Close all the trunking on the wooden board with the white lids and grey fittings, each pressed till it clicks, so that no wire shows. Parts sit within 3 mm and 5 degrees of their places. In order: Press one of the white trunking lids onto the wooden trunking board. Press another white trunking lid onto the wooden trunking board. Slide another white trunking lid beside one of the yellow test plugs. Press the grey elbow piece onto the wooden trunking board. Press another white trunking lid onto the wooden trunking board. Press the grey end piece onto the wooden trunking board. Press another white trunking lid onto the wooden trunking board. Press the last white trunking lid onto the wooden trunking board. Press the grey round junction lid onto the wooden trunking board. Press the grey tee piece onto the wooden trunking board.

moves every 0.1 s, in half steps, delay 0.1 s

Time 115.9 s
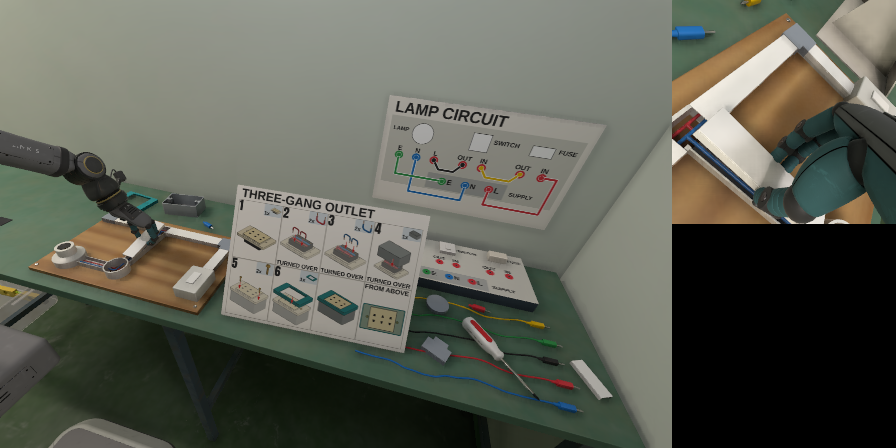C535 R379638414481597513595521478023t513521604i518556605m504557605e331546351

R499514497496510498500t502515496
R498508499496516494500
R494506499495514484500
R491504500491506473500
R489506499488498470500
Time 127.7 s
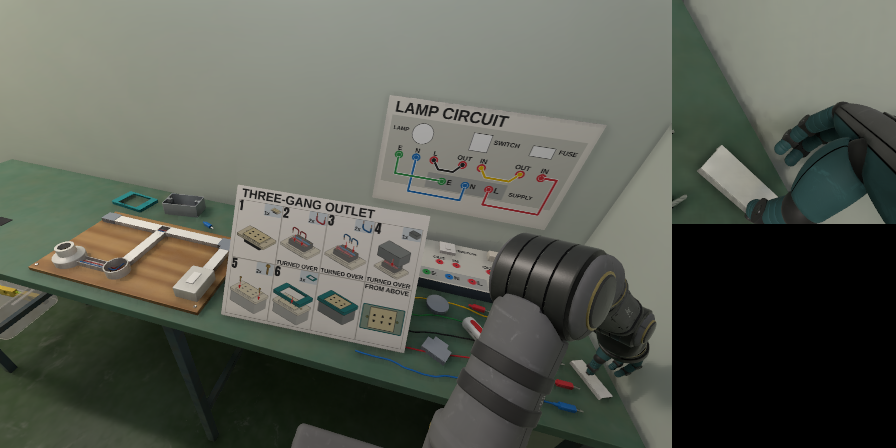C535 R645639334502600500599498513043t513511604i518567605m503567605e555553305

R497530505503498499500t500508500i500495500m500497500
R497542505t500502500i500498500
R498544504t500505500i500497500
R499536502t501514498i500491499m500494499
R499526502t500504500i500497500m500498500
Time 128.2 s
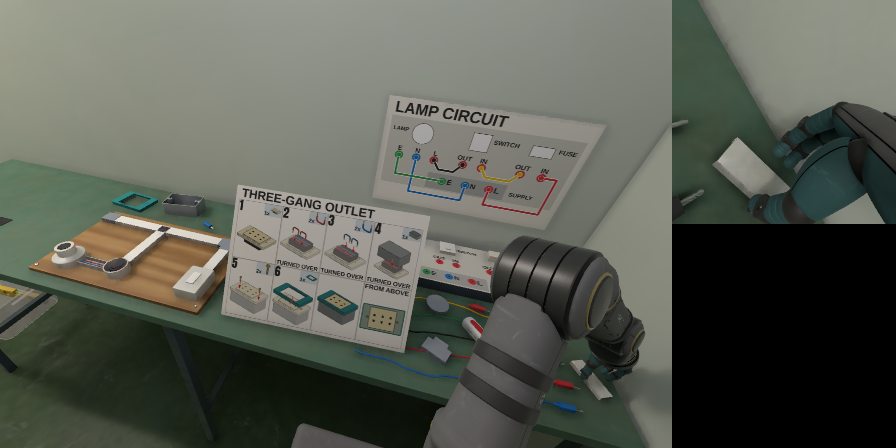C535 R644645335502600501599498514035t513516604i518564605m503564605e556554306

Rt499497500i500501500m501500500
Rm500502500
hold
hold
Rt500498500
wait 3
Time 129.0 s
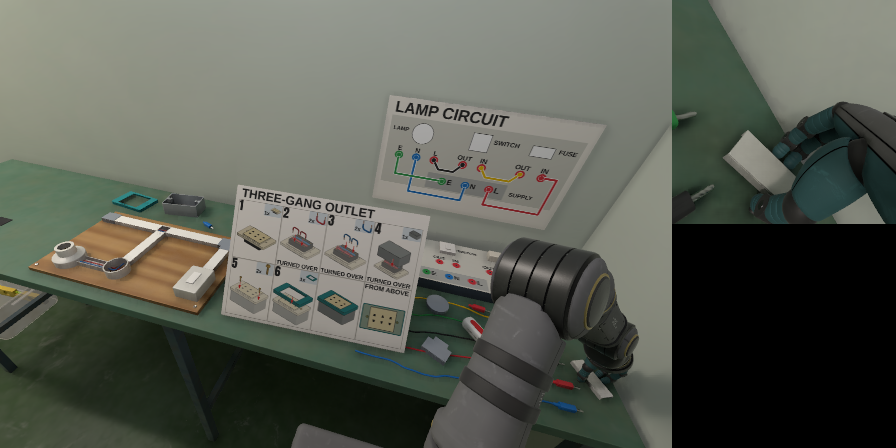C535 R644648335502600501599498514035t513515605i518563605m503563605e557556307

R501500498t500499501
hold
hold
Rt500499500
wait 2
R502500501t500505500i500495500m500495500
R502502501497500501500
hold
Rt499506500i500496500m500495500
R502502501i500496500
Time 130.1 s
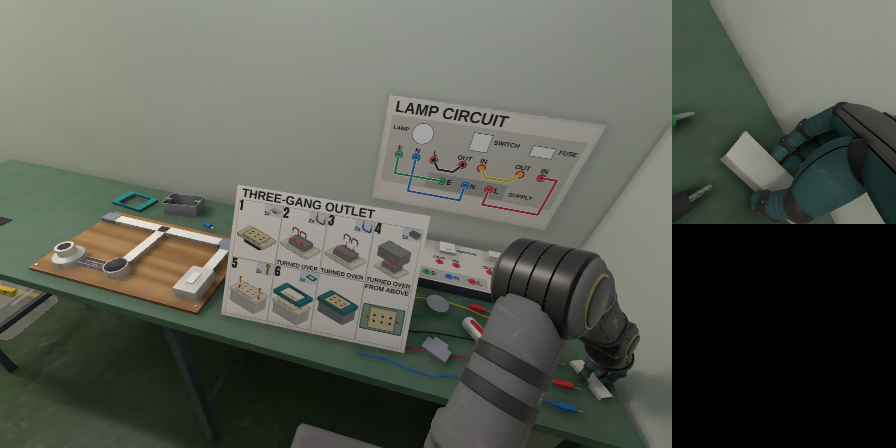C535 R644648335502600500599498514027t513518605i518558605m503558605e558556308

R502498501t500504499i500496500m500495500
R502476501t500505499i500499500m500499500
R499446502t501511497i500496499m500498499
R485404508500502500500t501516496i500492498m500496498
R462380517500504500500t501517495i499491497m501495497
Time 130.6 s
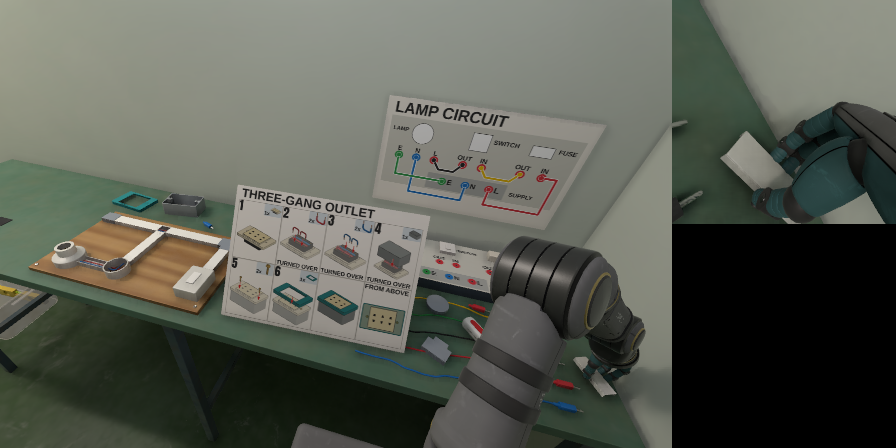C535 R644643335502600500599499514024t513521605i518557605m503557606e557555307

R424388531500512500500t501516496i499490497m501493498
R388412545500518500500
R364434553499522502500m500494498
R352444555499522502500
R348444549499518502500
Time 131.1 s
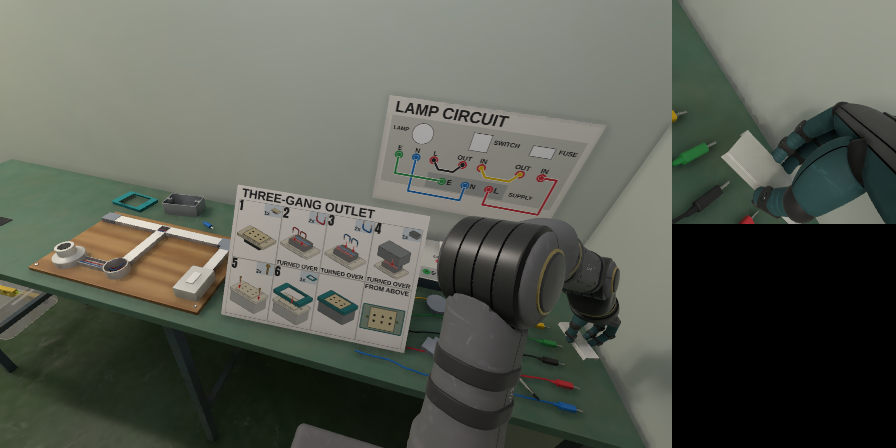C535 R626623343501600500600499504023t513521604i517556605m504556605e539547303

R346440544499516502500
R347434538499512502500e436476432
R349428534499510502500
R349426530
R351424526497504501500
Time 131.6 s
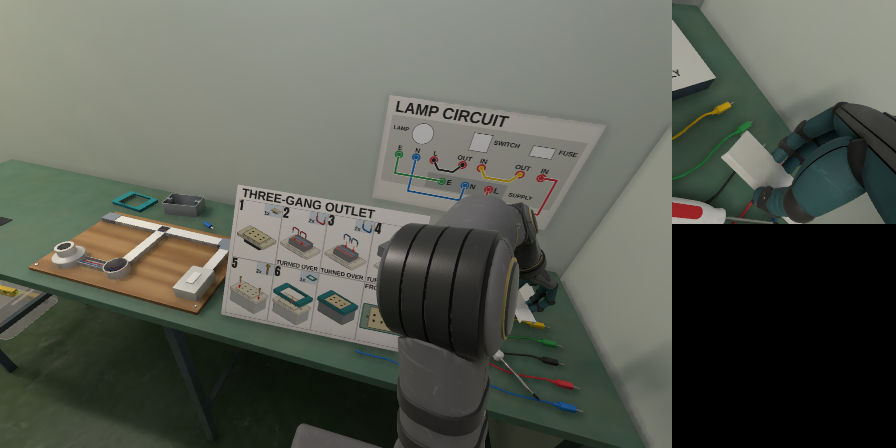C535 R595610351501600501600499495023t513521605i517556605m503556605e522542292

R352422524
R351422521
R346426521499496502500
R343432520499492502500
R338444515499482502500
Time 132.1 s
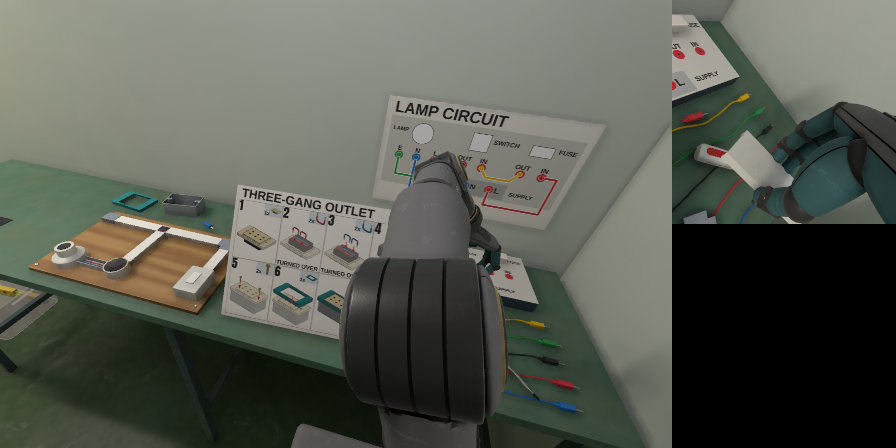C535 R564595356501600500600499495023t513521605i517556605m503556605e514541281

R335458512499474502500
R333478508499462502500e470506458
R335496503499452502500e479504453
R337514499499444502500e487502451
R343528496499438502500
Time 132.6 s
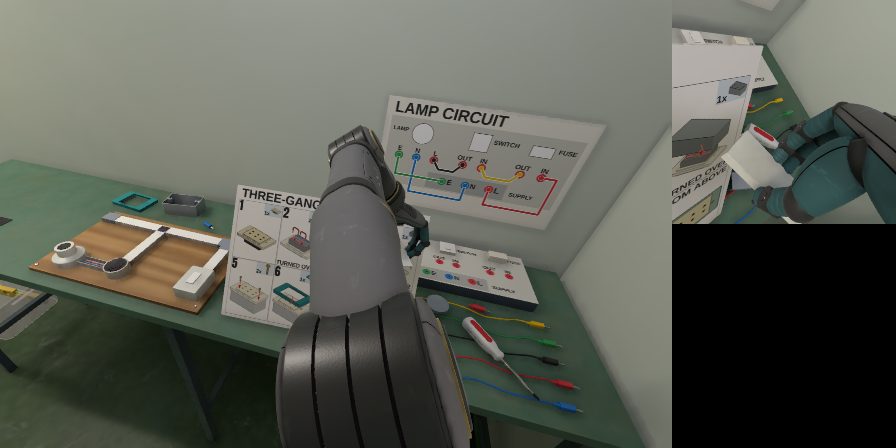C535 R530589358501600500598499518023t513521605i517556605m503556605e506542273

R353536494499436502500
R367538494499438502500
R392532493499448502500
R420524496499460502500
R454514497
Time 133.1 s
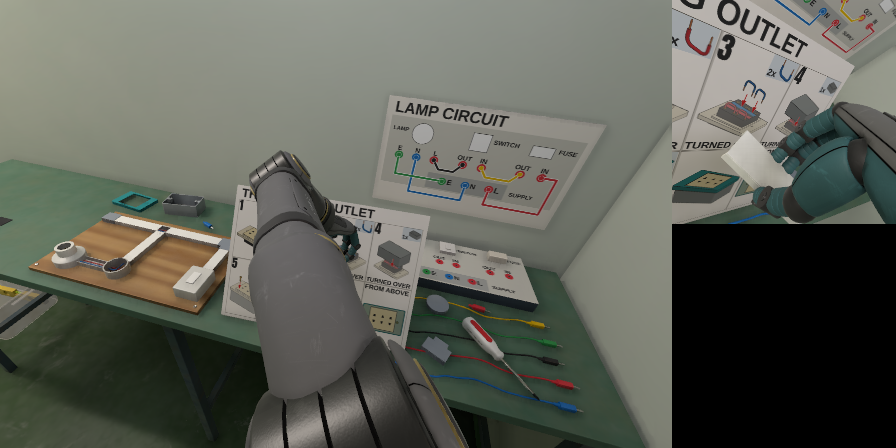C535 R502596356501600500583500556023t513521605i517556605m503556605e504543265

R480506499
hold
hold
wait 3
Rt500515496i500490497
R505498503
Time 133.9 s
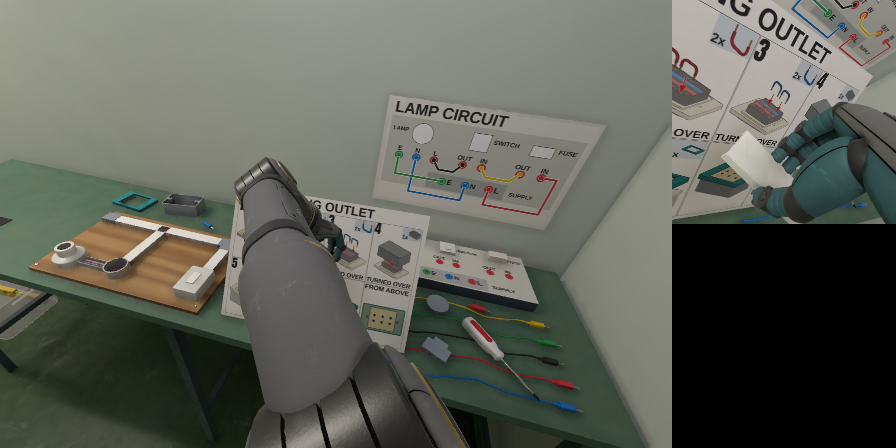C535 R498597356500600500578500562023t513521605i517556605m503556605e504543264

hold
hold
hold
hold
Re512494504
Re521490506
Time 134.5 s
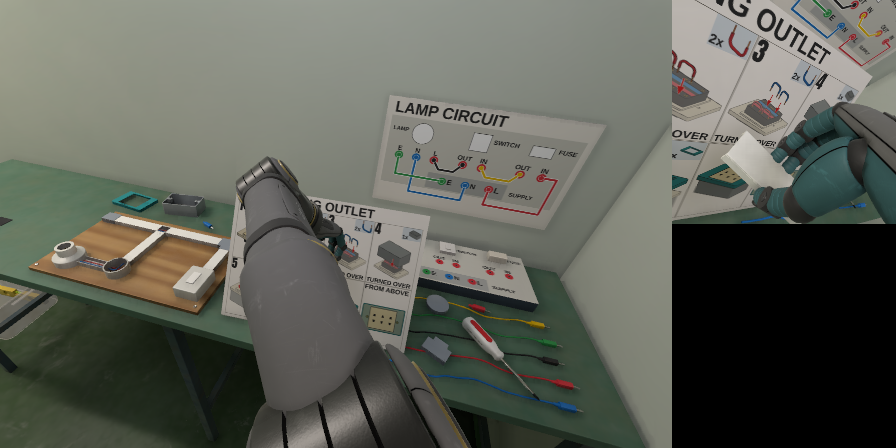C535 R498597356500600500579500562023t513521604i518556605m503556605e504543264

hold
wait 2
R502500501
hold
hold
B500502500
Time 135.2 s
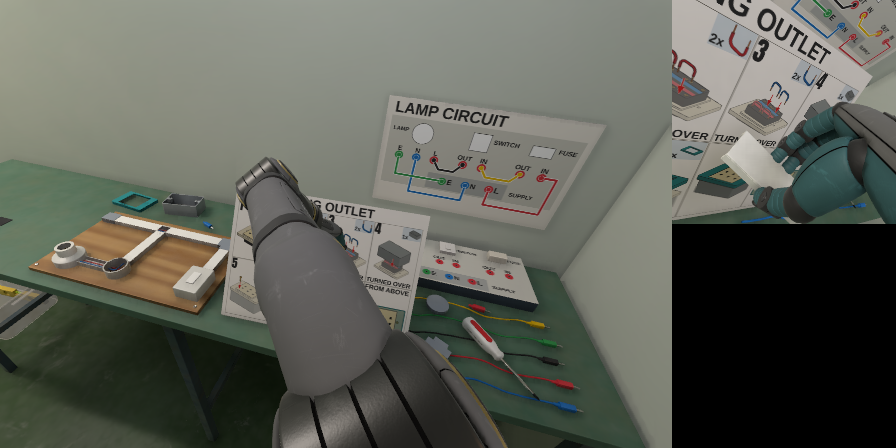C535 R498597356500600500579500562023t513521604i518556605m503556605e507542265

B500507500
B500516500
B500525500
B500534500
B500541500
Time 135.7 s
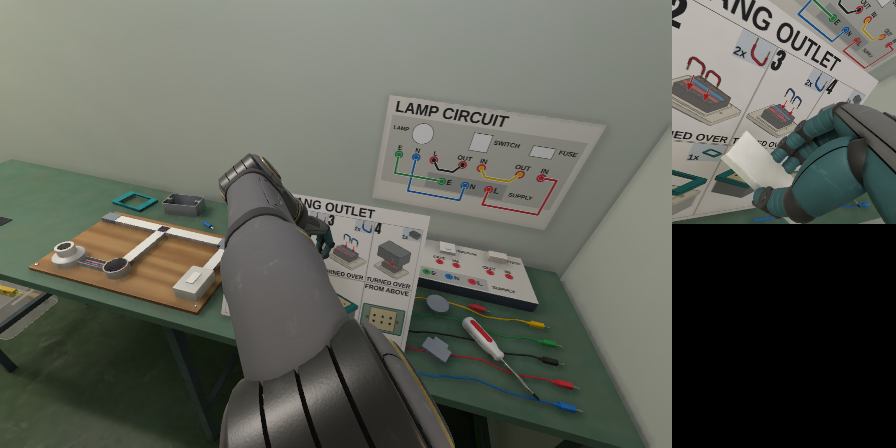C535 R491597358500600500579500562023t513521604i518556605m503556605e501542266

B500548500
B500554501
B500560501
B500564500
B500567500
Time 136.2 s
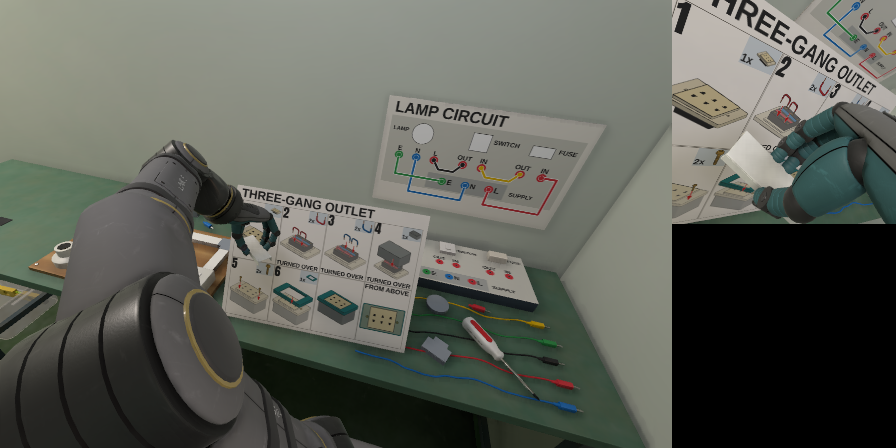C535 R463597364500600500578500562023t513521604i518556605m503556605e475542272

B500570500
B500572500
B500572500
B500571500
B500569500
